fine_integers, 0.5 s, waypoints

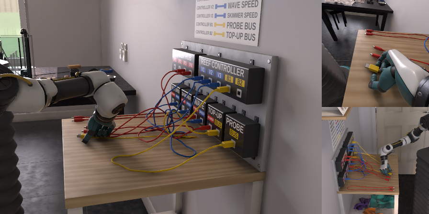R 305 -265 -4, -31 37 -88, 77 64 0, 14, tips 17 26 106, 18 67 107, 6 43 74, -10 40 66, -21 39 59. Base. Camera -236 -1115 373, 69 67 -26, 70 -72 1
30490,-26544,-364,-11390,-24158,-2905,1413,1741,2587,10594,1753,6674,10720,599,4326,7369,-1006,4011,6572,-2118,3924,5940,0,0,0

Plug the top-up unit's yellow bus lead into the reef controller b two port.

30437,-26495,-511,-11360,-24109,-2941,679,1731,3141,10682,1763,6179,10782,577,4350,7347,-945,3980,6521,-2088,3925,5959,22,-9,6
